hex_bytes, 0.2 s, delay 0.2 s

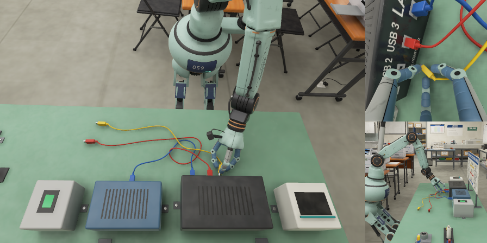R 182 694 240, -21 72 -66, 21 69 69, 23, tips 0 -20 147, 18 9 146, -17 9 146. Base. Camera 713, 5 85 53, 100 -6 0

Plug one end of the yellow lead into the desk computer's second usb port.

7DD800808800800800E1E8008307ED7BF7DC7E28437CD7E2800800800
